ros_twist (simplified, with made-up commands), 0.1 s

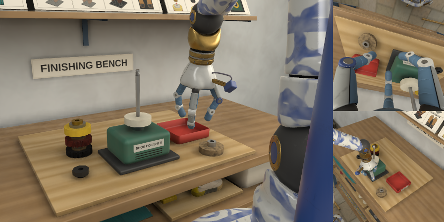R 456 -81 139, 16 -3 -99, 20 98 0, 57, tips 0 -40 147, 30 17 146, -30 18 147. Base. Camera -166 352 393, 83 -47 -30, -49 -87 2

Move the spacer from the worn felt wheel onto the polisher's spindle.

twist: {linear: {x: 0.056, y: -0.197, z: -0.108}, angular: {x: 0.09, y: 0.39, z: -0.38}}
gripper: {position: 0.054}
thumb: {thumb_x: 0.000, thumb_y: 0.011, thumb_z: 0.000}
index: {index_x: 0.032, index_y: 0.015, index_z: 0.014}
middle: {middle_x: -0.032, middle_y: 0.014, middle_z: 0.009}
cmd_vel: {linear: {x: 0.000, y: 0.000}, angular: {z: 0.00}}
